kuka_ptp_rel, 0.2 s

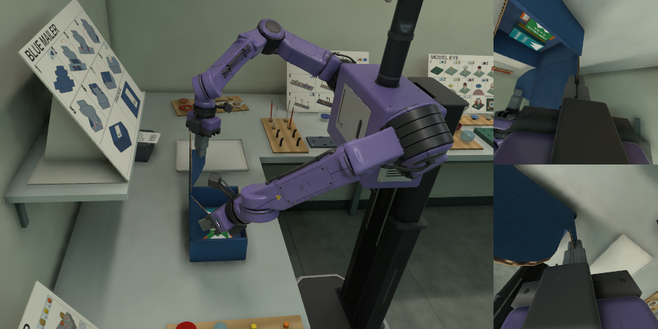R joints 115 20 61 83 -42 -83 34, 561 -61 1016, 8 6 -100, 70 -72 1, 2. L joints 144 42 9 111 21 -16 95, 562 232 989, 49 -52 -70, 73 68 1, 6. Torso joints 777. Base. Camera 626 988 1661, -17 -82 -54, -99 15 8

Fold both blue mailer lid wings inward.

R: PTP_REL {A1 3.46, A2 -1.83, A3 -3.28, A4 3.38, A5 -1.31, A6 4.57, A7 13.64}
R: GRIP(0.2)
L: PTP_REL {A1 0.43, A2 2.05, A3 2.98, A4 8.42, A5 -1.58, A6 21.02, A7 -1.00}
L: GRIP(0.0)
SET_torso({t1 -1.1})
